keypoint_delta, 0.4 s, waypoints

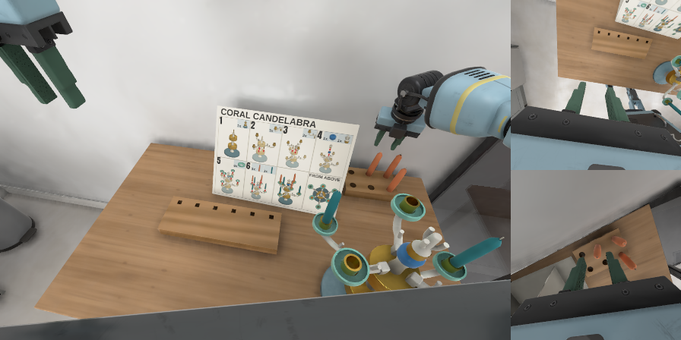R 406 486 532, 9 98 16, 91 -1 -41, 37. L -265 167 279, 0 100 0, 97 0 -24, 37. Base. Camera 668, 0 75 66, 100 0 0

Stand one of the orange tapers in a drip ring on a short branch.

R499594500502500503502500502 L500500500 B500500500
